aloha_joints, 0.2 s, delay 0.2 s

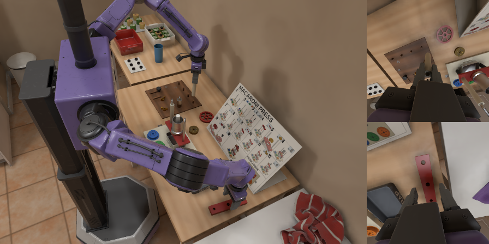R joints 110 46 28 89 -55 -52 35, 507 -361 839, 0 0 -100, 9 -100 0, 56. L joints 132 32 28 101 -38 -63 37, 516 235 988, 1 0 -100, -32 -95 0, 18. Torso joints 814. Base. Camera 159 -769 1825, 20 64 -74, 97 -24 5
[2.297, 0.553, 0.496, 1.757, -0.670, -1.098, 0.639, 0.19, 1.922, 0.796, 0.482, 1.551, -0.960, -0.909, 0.608, 0.60, 0.814, 0.000, 0.000, 0.000]

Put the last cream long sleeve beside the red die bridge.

[2.467, 0.418, 0.616, 1.873, -0.491, -1.197, 0.833, 0.00, 1.921, 0.796, 0.482, 1.551, -0.961, -0.907, 0.607, 0.60, 0.815, 0.000, 0.000, 0.000]
